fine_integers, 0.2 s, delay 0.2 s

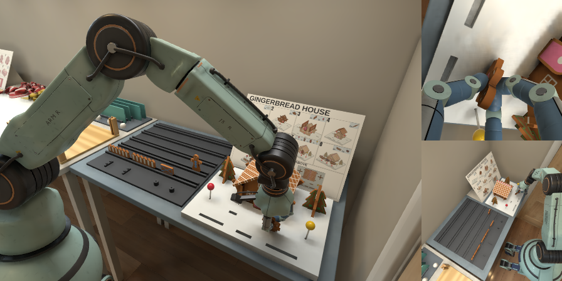R 224 -532 71, 26 -4 -96, 96 -13 26, 4, tips 0 -13 146, 6 6 144, -6 6 144. Base. Camera -267 -554 573, 81 33 -49, 39 -92 1
22364,-53206,7142,22092,19229,2590,382,0,-1253,14641,556,625,14382,-615,634,14357,0,0,0

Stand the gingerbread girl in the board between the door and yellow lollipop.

23798,-53413,6542,23523,20495,252,0,0,273,13774,-695,-455,13393,692,-360,13453,-7,7,0
